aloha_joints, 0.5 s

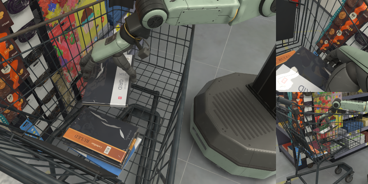R joints 5 17 80 -12 -62 22, 702 -72 678, 1 3 -100, 91 -42 0, 115, tips 19 -20 143, 28 132 145, 5 133 145, -16 131 143. Torso joints 563. Camera 793 431 1227, -22 -59 -78, -94 35 0
[0.090, 0.305, 1.391, -0.204, -1.079, 0.393, 1.00, 0.019, -0.020, 0.143, 0.028, 0.132, 0.145, 0.005, 0.133, 0.145, -0.016, 0.131, 0.143, 0.563]

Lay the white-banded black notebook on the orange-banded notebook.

[0.121, 0.356, 1.292, 0.083, -0.997, -0.069, 1.00, 0.017, -0.009, 0.145, 0.028, 0.120, 0.149, 0.006, 0.131, 0.146, -0.016, 0.124, 0.145, 0.564]
